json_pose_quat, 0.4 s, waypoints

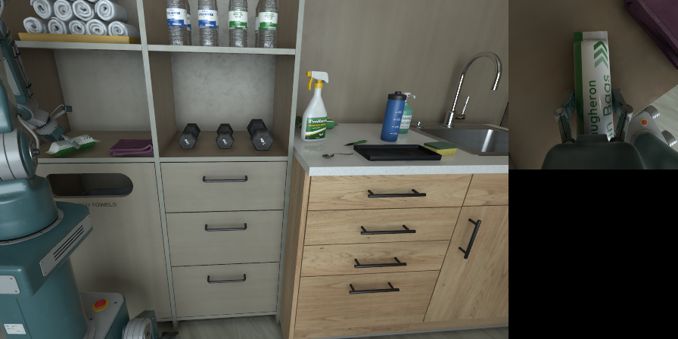R 449 118 -9, 55 -30 -78, -46 -89 2, 50. Base. Camera -563 -537 311, 93 -2 -37, -1 -100 2
{"arm": {"position": [0.449, 0.118, -0.009], "rotation": [0.087, 0.918, -0.220, 0.319], "gripper": 0.050}, "base": [0.000, 0.000, 0.000]}

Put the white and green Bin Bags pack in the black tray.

{"arm": {"position": [0.366, -0.009, 0.038], "rotation": [0.158, 0.858, -0.398, 0.284], "gripper": 0.042}}
